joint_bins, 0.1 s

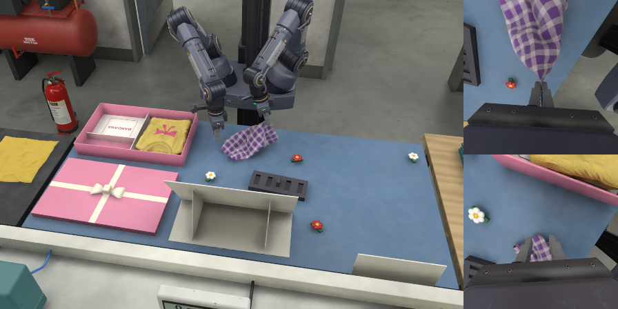R joints -10 45 12 90 -33 57 -72, 496 -73 85, 0 0 -100, -92 -39 0, 34. L joints -32 35 -11 103 -29 65 -37, 418 133 127, -6 29 -95, -98 -22 -1, 2. Torso joints 486. Base. Camera 1776 214 1213, -72 -12 -69, -17 98 0

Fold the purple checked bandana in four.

128 132 130 124 126 130 119 79 128 128 128 128 128 128 128 0 128 128 128 128
